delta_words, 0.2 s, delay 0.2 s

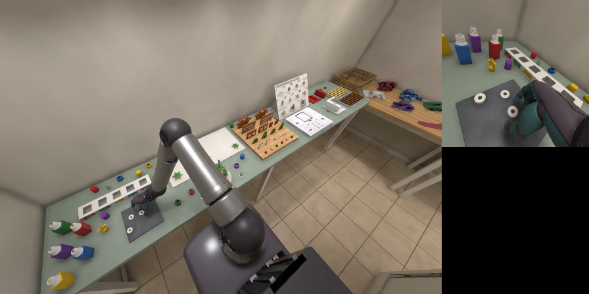R -429 854 277, -13 93 -35, -94 0 35, 29, tips 15 16 124, 15 77 125, 7 43 74, -10 40 66, -22 39 60. Base. Camera 889, 0 76 65, 100 0 0

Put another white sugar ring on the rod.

R down 10 away 2 tipaway 0 close 7t500506500i500493499m500500499r500500499l500500499
